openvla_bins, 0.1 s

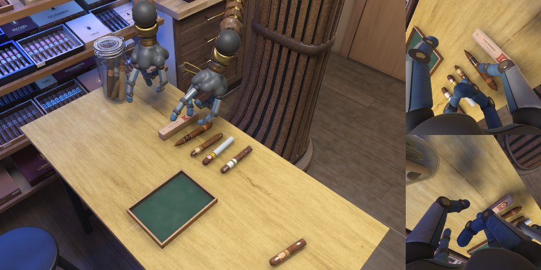R -184 -186 1325, 0 70 71, 70 50 -50, 30, tips 0 -25 179, -26 0 113, 0 25 179, -109 0 179. L -24 -67 1271, -38 84 39, -65 -54 53, 40, tips 0 30 179, 110 0 179, 0 -30 179, 26 0 113. Camera 1703, 0 -70 -71

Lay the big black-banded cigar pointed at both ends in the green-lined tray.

128 130 130 128 128 128 39 128 128 128 128 128 128 128 128 128 128 128 128 128 130 130 128 128 128 53 128 128 128 128 128 128 128 128 128 128 128 128
